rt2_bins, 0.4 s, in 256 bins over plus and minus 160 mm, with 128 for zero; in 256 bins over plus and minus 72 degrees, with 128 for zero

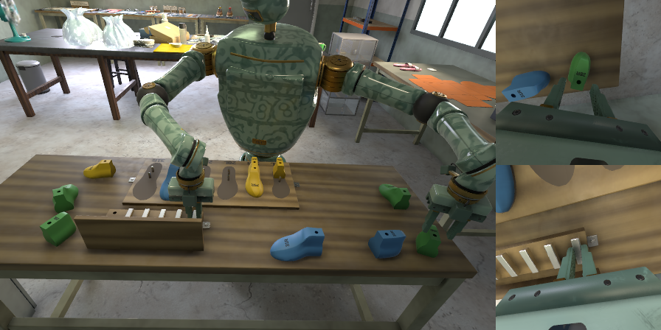R 618 -91 41, 0 0 -100, -24 97 0, 13. L 531 544 85, 0 0 -100, 14 99 0, 46. Base. Camera 1104 154 590, -80 -17 -57, -23 97 5

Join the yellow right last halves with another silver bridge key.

0 127 129 156 128 128 128 255 128 128 128 128 128 128 148 128 128 128
